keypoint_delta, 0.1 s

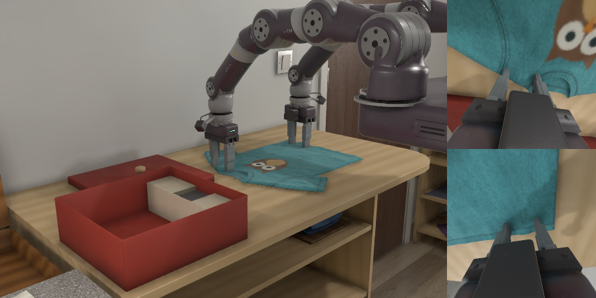R 241 441 1577, 0 100 0, -65 0 76, 50. L -12 442 1359, 1 100 0, 65 -1 -76, 50. Base. Camera 456, -1 28 96, 100 2 0

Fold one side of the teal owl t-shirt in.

R500501500 L500502500497500502503500495 B500500500
